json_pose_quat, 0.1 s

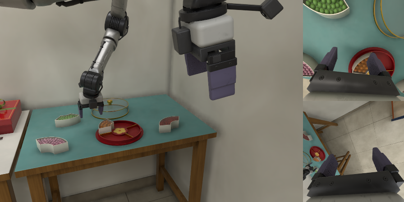R 558 -62 1220, 5 26 -96, 79 -60 -12, 94. L -115 118 896, -30 9 -95, 35 94 -2, 80. Base. Camera 736 -409 1317, -62 70 -35, 74 67 1
{"right": {"position": [0.558, -0.062, 1.220], "rotation": [0.108, -0.891, -0.434, -0.079], "gripper": 0.094}, "left": {"position": [-0.115, 0.118, 0.896], "rotation": [0.158, -0.176, -0.972, -0.017], "gripper": 0.080}, "base": [0.000, 0.000, 0.000]}

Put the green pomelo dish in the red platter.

{"left": {"position": [-0.152, 0.102, 0.891], "rotation": [0.153, -0.003, -0.988, 0.030]}}
